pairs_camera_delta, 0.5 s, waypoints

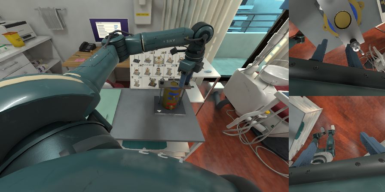R 455 61 19, 0 71 71, 74 47 -47, 110. L 196 -66 502, 1 71 70, 74 -48 48, 46. Base. Head 42 45. Camera 532, 0 -71 -71

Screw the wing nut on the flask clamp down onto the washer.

R: position x=-1 y=+0 z=+0 | L: position x=+1 y=-19 z=+20 rotation rx=-0.2 ry=-15.7 rz=-15.3 grip=-1 | base forward=+0 left=+0 turn_left=+0.0 | head pan=-0.5 tilt=-0.1
